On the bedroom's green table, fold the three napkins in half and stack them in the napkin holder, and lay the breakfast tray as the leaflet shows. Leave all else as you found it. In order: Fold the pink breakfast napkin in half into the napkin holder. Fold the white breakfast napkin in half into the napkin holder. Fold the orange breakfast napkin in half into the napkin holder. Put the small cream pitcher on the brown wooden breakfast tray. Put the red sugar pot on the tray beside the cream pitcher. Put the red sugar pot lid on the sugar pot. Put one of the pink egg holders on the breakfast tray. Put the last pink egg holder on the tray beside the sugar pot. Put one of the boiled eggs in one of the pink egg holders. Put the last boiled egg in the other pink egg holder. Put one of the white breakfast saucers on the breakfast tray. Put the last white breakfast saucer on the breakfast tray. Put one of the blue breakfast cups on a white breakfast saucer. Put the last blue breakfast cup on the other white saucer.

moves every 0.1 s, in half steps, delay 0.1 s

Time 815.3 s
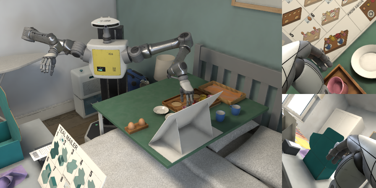C528 R347680672493581442489442419069t512508634i525594636m507593635r489594631e286646777 L569723638500600500459500591060t512487634i526411636m507411636r489457571e583653746

hold
hold
L475490491
L450484479500498500500
L435484471m501500500
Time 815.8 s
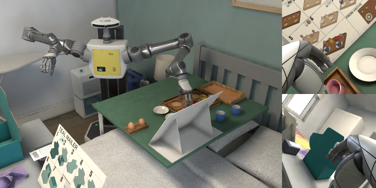C528 R348680672493581442489442419069t512508634i525594636m507593635r489594631e286646777 L564721636499600500458500591060t512487634i526411636m506411636r489457572e583654743

L435488471
L435488471
L435488473498500499500e489514446
L435488473
L437488471
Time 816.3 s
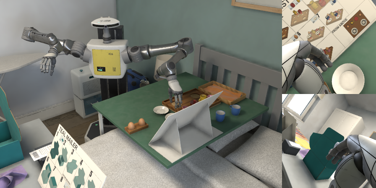C528 R347680672493581442489442419069t512508634i525594636m507593635r489594631e286645777 L547719628500600499458500591060t512487634i526411636m507411636r489457572e581659729

L437490471
L435492471
L435494471
L435498471
L437502471
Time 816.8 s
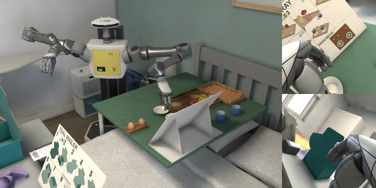C528 R347680671493581442489442419069t512508634i525594636m507593635r489594631e286646777 L530717619500600500458500591060t512487634i526411636m507411636r489457572e575664714

L437502471e466512439
L437502473
L437502473
L437504471
L435504471
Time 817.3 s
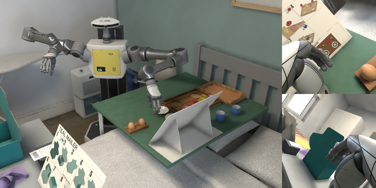C528 R347680672493581442489442419069t512508634i525594636m507593635r489594631e286646777 L513719611500600500458500591060t512487634i526411636m507411636r489457572e566667698

L437504471
L439506474
L454512480
L472516489
L488516497
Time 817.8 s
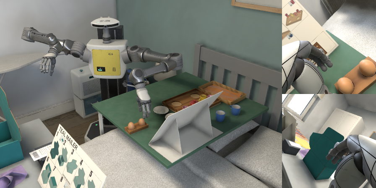C528 R347680671493581442489442419069t512508634i525594636m507593635r489594631e286646777 L499722604500600500458500591060t512487634i526411636m507411636r489457572e557671688

L498514501
L501508502
hold
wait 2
L502500501
L502504501
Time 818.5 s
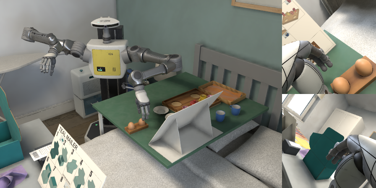C528 R347680672493581442489442419069t512508634i525594636m507593635r489594631e286646777 L499724604500600499458500591060t512487634i526411636m507411636r489457572e556673687

L501510502e497502497
L501514502e497502497
L502520501500500500500e499508498
L502526501
L502530501
